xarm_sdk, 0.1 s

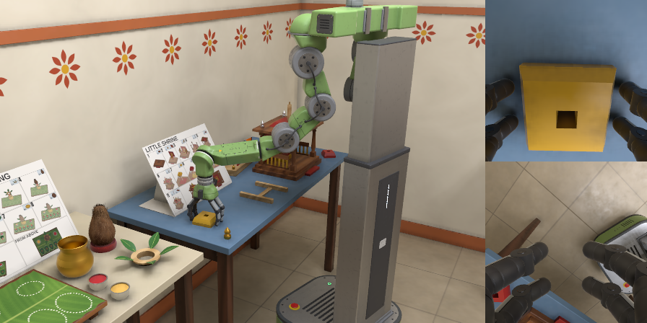R 182 -564 241, 0 0 -100, -84 54 0, 30, tips 19 -23 147, 18 23 147, -18 23 146, -18 -23 146. L 328 463 16, 0 0 -100, -93 -37 0, 93, tips 19 55 147, 18 -54 147, -18 -54 146, -18 54 147. Base. Camera -1039 1594 895, 67 -65 -34, -70 -72 0
right.set_servo_cartesian([181.9, -564.0, 240.7, 179.9, 0.0, -122.9])
right.set_gripper_position(200)
right.move_thumb(18.8, -23.0, 146.8)
right.move_index(18.4, 22.8, 146.7)
right.move_middle(-18.4, 22.5, 146.4)
right.move_ring(-18.4, -22.7, 146.4)
left.set_servo_cartesian([327.8, 463.0, 15.6, -179.9, -0.1, -68.1])
left.set_gripper_position(624)
left.move_thumb(18.7, 54.5, 146.5)
left.move_index(18.4, -54.1, 146.8)
left.move_middle(-18.4, -54.0, 146.3)
left.move_ring(-18.4, 54.0, 146.7)
base.move(0.0, 0.0, 0.0)

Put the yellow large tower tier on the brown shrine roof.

right.set_servo_cartesian([182.1, -563.6, 240.9, 179.9, 0.1, -122.9])
right.set_gripper_position(202)
right.move_thumb(18.8, -22.9, 146.8)
right.move_index(18.4, 23.3, 146.7)
right.move_middle(-18.4, 22.6, 146.4)
right.move_ring(-18.4, -22.8, 146.3)
left.set_servo_cartesian([327.8, 463.5, 15.2, -179.9, -0.1, -68.1])
left.set_gripper_position(530)
left.move_thumb(18.8, 44.0, 146.5)
left.move_index(18.4, -46.1, 146.8)
left.move_middle(-18.4, -45.0, 146.3)
left.move_ring(-18.4, 46.0, 146.7)
base.move(0.1, -0.1, 0.0)
